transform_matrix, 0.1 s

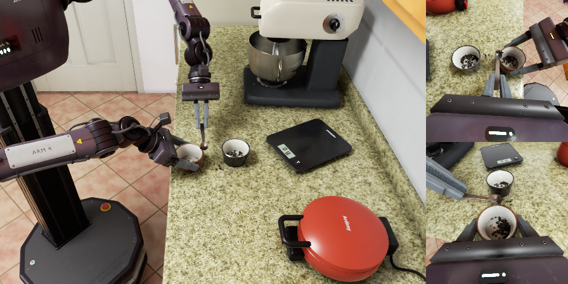R 453 226 35, 43 66 -62, 84 -54 0, 83. L 423 314 80, 49 -48 -73, -70 -71 0, 11. Camera 962 -299 762, -46 57 -68, 77 64 2
right matrix: 0.334 0.840 0.428 0.453 0.517 -0.543 0.662 0.226 0.788 0.000 -0.616 0.035; gripper: 0.083
left matrix: 0.520 -0.702 0.487 0.423 -0.517 -0.712 -0.475 0.314 0.680 -0.004 -0.733 0.080; gripper: 0.011

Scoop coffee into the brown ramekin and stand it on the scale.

right matrix: 0.334 0.840 0.428 0.452 0.516 -0.543 0.663 0.226 0.789 0.000 -0.614 0.035; gripper: 0.070
left matrix: 0.458 -0.795 0.398 0.419 -0.588 -0.607 -0.536 0.308 0.667 0.011 -0.745 0.081; gripper: 0.000
